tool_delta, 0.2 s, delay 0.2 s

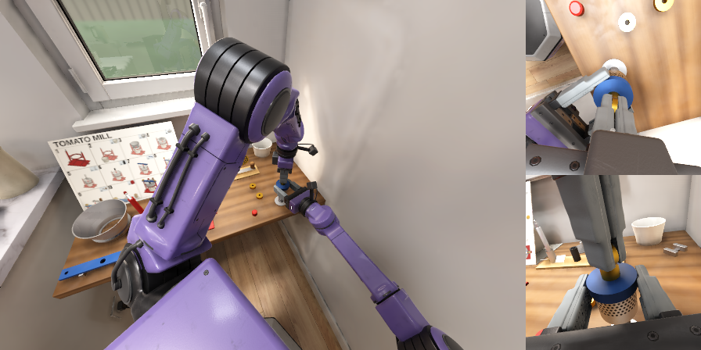R 80 522 469, -55 14 82, 83 0 56, 53. L 79 480 469, 0 100 0, 16 0 99, 6. Head 43 44. Camera 623, 0 70 71, 100 0 0

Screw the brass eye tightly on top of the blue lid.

R500500500500500500495 L500499500500500508494 E500500
